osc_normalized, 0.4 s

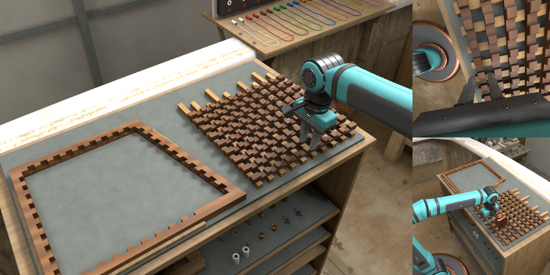R 490 65 74, 0 0 -100, 97 25 0, 28. Camera -143 564 788, 70 -22 -67, -32 -95 -2

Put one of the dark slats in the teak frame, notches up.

[-0.007, -0.004, -0.121, 0.000, 0.000, 0.000, 0.49]
